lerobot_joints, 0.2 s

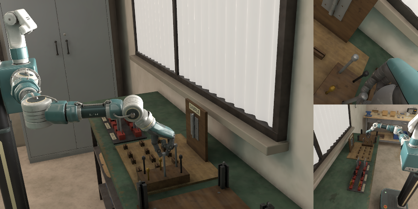R joints 74 84 -73 67 100 -55 -21, 523 -601 923, -1 0 -100, 100 1 -1, 2, tips 15 35 124, 16 59 125, 7 44 68, -10 40 60, -21 40 55. Torso joints 632. Base. Camera 187 -1647 1490, 28 90 -33, 95 -31 -6
{"j1.pos": 73.8, "j2.pos": 83.6, "j3.pos": -73.0, "j4.pos": 67.3, "j5.pos": 100.1, "j6.pos": -55.1, "j7.pos": -20.8, "grip.pos": 2, "thumb_x.pos": 14.9, "thumb_y.pos": 34.7, "thumb_z.pos": 124.4, "index_x.pos": 15.7, "index_y.pos": 59.0, "index_z.pos": 125.3, "middle_x.pos": 6.6, "middle_y.pos": 43.7, "middle_z.pos": 68.5, "ring_x.pos": -9.5, "ring_y.pos": 40.1, "ring_z.pos": 60.3, "little_x.pos": -21.1, "little_y.pos": 40.0, "little_z.pos": 54.6, "t1.pos": 631.9, "forward.pos": 0.0, "left.pos": 0.0, "turn_left.pos": 0.0}

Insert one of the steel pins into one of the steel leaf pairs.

{"j1.pos": 74.6, "j2.pos": 83.4, "j3.pos": -72.4, "j4.pos": 67.1, "j5.pos": 99.4, "j6.pos": -56.4, "j7.pos": -20.6, "grip.pos": 0, "thumb_x.pos": 16.2, "thumb_y.pos": 49.1, "thumb_z.pos": 119.6, "index_x.pos": 17.8, "index_y.pos": 45.1, "index_z.pos": 120.4, "middle_x.pos": 6.5, "middle_y.pos": 43.7, "middle_z.pos": 66.2, "ring_x.pos": -9.5, "ring_y.pos": 41.1, "ring_z.pos": 57.3, "little_x.pos": -21.1, "little_y.pos": 41.0, "little_z.pos": 52.6, "t1.pos": 632.0, "forward.pos": -0.1, "left.pos": -0.1, "turn_left.pos": 0.0}
